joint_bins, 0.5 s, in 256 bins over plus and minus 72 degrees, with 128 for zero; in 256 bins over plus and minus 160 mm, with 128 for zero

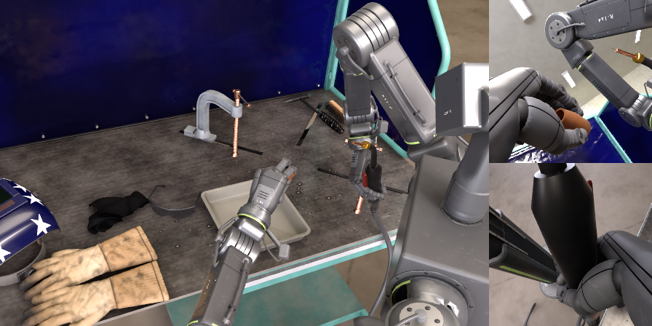R joints 141 3 135 136 -146 -58 -111, 180 -306 1120, -79 4 -62, 44 74 -51, 0, tips 13 33 103, 19 44 104, 6 47 104, -8 37 46, -18 35 43. L joints 74 35 -90 117 44 28 31, 365 -116 1255, -9 -96 -26, 5 26 -96, 12, tips 13 -27 104, 20 -50 105, 5 -53 105, -8 -36 47, -18 -35 43. Torso joints 842. Camera 180 677 1913, 26 -74 -62, -93 -37 5

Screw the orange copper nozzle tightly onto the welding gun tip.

128 128 128 128 128 128 128 0 128 128 128 128 128 128 128 128 128 128 128 128 128 128 128 172 120 118 130 126 133 181 0 128 128 128 128 128 128 128 128 128 128 128 128 128 128 128 128
